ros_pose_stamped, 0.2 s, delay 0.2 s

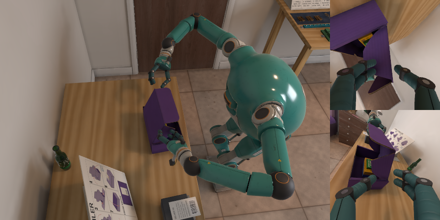R 515 -102 176, 35 87 -34, 84 -14 52, 37, tips 0 -28 145, 12 27 147, -12 27 147. L 519 201 180, 29 -89 -35, 85 7 51, 39, tips 0 29 145, 12 -27 146, -12 -28 147. Base. Camera 645 837 1172, -11 -61 -79, -99 15 3
right_pose: {position: {x: 0.5153, y: -0.1020, z: 0.1763}, orientation: {x: -0.518, y: -0.634, z: -0.548, w: 0.171}}
right_gripper: {position: 0.0374}
right_thumb: {thumb_x: 0.0000, thumb_y: -0.0278, thumb_z: 0.1452}
right_index: {index_x: 0.0115, index_y: 0.0267, index_z: 0.1467}
right_middle: {middle_x: -0.0115, middle_y: 0.0268, middle_z: 0.1465}
left_pose: {position: {x: 0.5192, y: 0.2013, z: 0.1796}, orientation: {x: 0.655, y: 0.499, z: -0.188, w: 0.536}}
left_gripper: {position: 0.0394}
left_thumb: {thumb_x: 0.0000, thumb_y: 0.0291, thumb_z: 0.1453}
left_index: {index_x: 0.0115, index_y: -0.0271, index_z: 0.1464}
left_middle: {middle_x: -0.0115, middle_y: -0.0278, middle_z: 0.1467}
base: {forward: 0.0000, left: 0.0000, turn_left: 0.000}

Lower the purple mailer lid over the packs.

right_pose: {position: {x: 0.5156, y: -0.0952, z: 0.1876}, orientation: {x: -0.462, y: -0.692, z: -0.536, w: 0.141}}
right_gripper: {position: 0.0475}
right_thumb: {thumb_x: 0.0000, thumb_y: -0.0329, thumb_z: 0.1452}
right_index: {index_x: 0.0115, index_y: 0.0316, index_z: 0.1467}
right_middle: {middle_x: -0.0115, middle_y: 0.0318, middle_z: 0.1465}
left_pose: {position: {x: 0.5305, y: 0.2206, z: 0.1891}, orientation: {x: 0.679, y: 0.472, z: -0.174, w: 0.535}}
left_gripper: {position: 0.0274}
left_thumb: {thumb_x: 0.0000, thumb_y: 0.0199, thumb_z: 0.1433}
left_index: {index_x: 0.0115, index_y: -0.0198, index_z: 0.1454}
left_middle: {middle_x: -0.0115, middle_y: -0.0201, middle_z: 0.1456}
base: {forward: 0.0000, left: -0.0001, turn_left: 0.000}
